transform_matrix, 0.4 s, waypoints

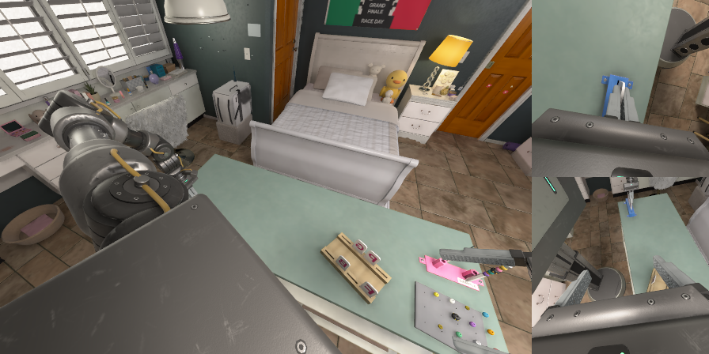R 349 -83 486, -27 72 -64, 91 41 8, 110. L 207 648 125, 14 -34 -93, -92 -39 0, 3. Base. Camera 104 60 796, 46 51 -72, 74 -67 0
right matrix: -0.319 0.910 -0.266 0.349 0.565 0.408 0.717 -0.083 0.761 0.078 -0.644 0.486; gripper: 0.110
left matrix: 0.367 -0.919 0.142 0.207 -0.855 -0.394 -0.336 0.648 0.365 0.002 -0.931 0.125; gripper: 0.003
base: 0.000 0.000 0.000

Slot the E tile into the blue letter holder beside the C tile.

left matrix: 0.369 -0.918 0.145 0.207 -0.856 -0.396 -0.331 0.648 0.361 -0.002 -0.932 0.112; gripper: 0.000
